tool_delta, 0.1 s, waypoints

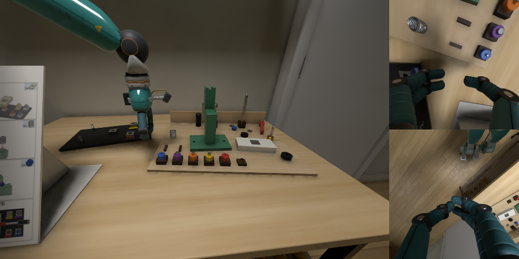R 353 -72 -76, 0 100 0, -80 -1 60, 0, tips 0 -7 145, 12 3 146, -12 3 146. L -150 197 359, -1 100 0, 25 0 -97, 31, tips 0 25 129, 12 -23 130, -12 -23 131. Base. Head 37 26. Camera 265, 0 44 90, 100 0 0

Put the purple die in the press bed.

R500500500501500500501t500501500i500499499m500499499 L569565502499500504500t500500499i500500500m500500499 B500500500 E498498
